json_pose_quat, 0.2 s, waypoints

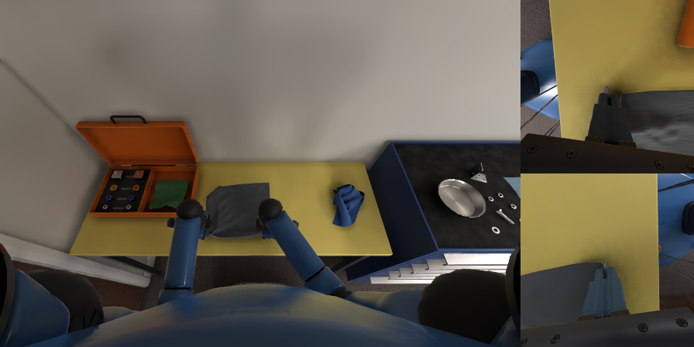R 366 -32 34, 0 0 -100, -100 -1 0, 3. L 364 220 35, 0 0 -100, 99 -11 0, 3. Base. Head 0 57. Camera 100 0 887, 54 0 -84, 0 -100 0
{"right": {"position": [0.366, -0.032, 0.034], "rotation": [0.002, 0.709, -0.705, 0.000], "gripper": 0.003}, "left": {"position": [0.364, 0.220, 0.035], "rotation": [0.001, -0.744, -0.669, 0.001], "gripper": 0.003}, "base": [0.000, 0.000, 0.000], "head": [0.000, 1.001]}

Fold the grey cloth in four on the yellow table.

{"right": {"position": [0.368, -0.032, 0.031], "gripper": 0.006}, "left": {"position": [0.367, 0.220, 0.031], "gripper": 0.005}}
